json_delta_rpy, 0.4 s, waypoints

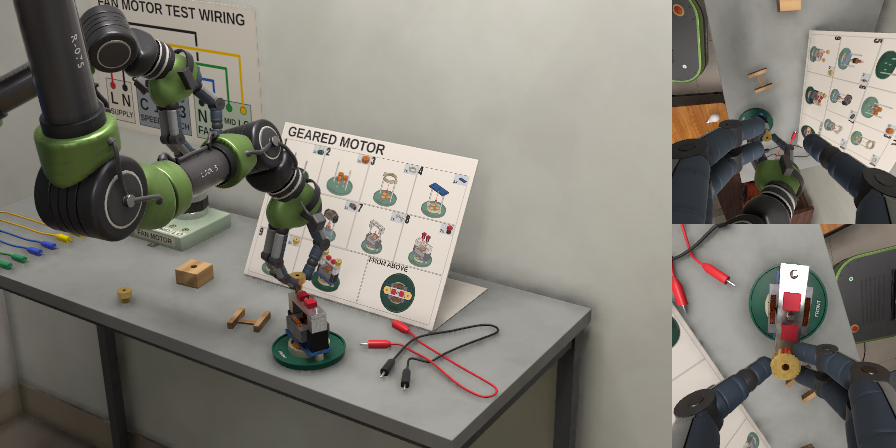R 511 -106 122, 0 0 -100, -99 13 0, 16, tips 0 -17 145, 12 16 146, -12 15 146. L 464 47 313, 31 -15 -94, 95 12 29, 33, tips 0 26 145, 12 -25 147, -12 -25 147. Base. Camera -461 -1282 855, 61 68 -39, 73 -68 -4

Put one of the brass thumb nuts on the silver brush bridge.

{"right": {"position": {"x": -0.5, "y": 0.0, "z": 9.7}, "rotation": {"roll": 0.1, "pitch": 0.0, "yaw": 0.0}, "grip": 0.01, "thumb": {"thumb_x": 0.0, "thumb_y": 7.5, "thumb_z": -2.5}, "index": {"index_x": 0.0, "index_y": -4.9, "index_z": -1.5}, "middle": {"middle_x": 0.0, "middle_y": -6.9, "middle_z": -2.2}}, "left": {"position": {"x": -0.3, "y": 0.0, "z": 0.1}, "grip": 0.27, "thumb": {"thumb_x": 0.0, "thumb_y": -0.6, "thumb_z": -0.1}, "index": {"index_x": 0.0, "index_y": 0.4, "index_z": 0.2}, "middle": {"middle_x": 0.0, "middle_y": 0.4, "middle_z": 0.2}}}
